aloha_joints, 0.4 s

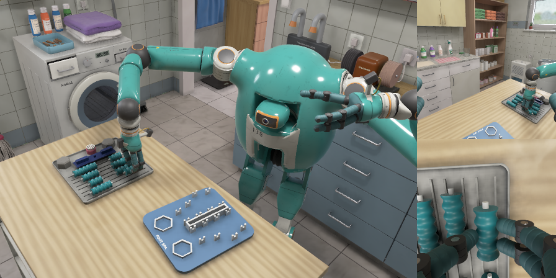R joints 72 85 -65 104 -91 83 147, 444 -392 55, -3 -7 -100, 35 93 -8, 18, tips 0 -17 146, 12 18 147, -12 18 147. L joints 47 66 14 120 110 -54 79, 444 175 453, 46 -88 -7, -89 -46 -3, 126, tips 0 75 145, 12 -74 147, -12 -74 147. Torso joints 463. Base. Camera 1205 297 855, -73 -38 -56, -47 88 3
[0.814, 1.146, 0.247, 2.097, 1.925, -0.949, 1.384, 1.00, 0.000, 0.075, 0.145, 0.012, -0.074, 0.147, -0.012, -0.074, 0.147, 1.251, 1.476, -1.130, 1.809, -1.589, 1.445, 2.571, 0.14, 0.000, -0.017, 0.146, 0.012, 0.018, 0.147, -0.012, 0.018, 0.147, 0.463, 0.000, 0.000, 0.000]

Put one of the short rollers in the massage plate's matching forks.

[0.815, 1.148, 0.248, 2.098, 1.926, -0.949, 1.386, 1.00, 0.000, 0.075, 0.145, 0.012, -0.074, 0.147, -0.012, -0.074, 0.147, 1.365, 1.436, -1.110, 1.877, -1.592, 1.557, 2.577, 0.02, 0.000, -0.012, 0.144, 0.012, 0.013, 0.145, -0.012, 0.013, 0.145, 0.463, 0.000, 0.000, 0.000]
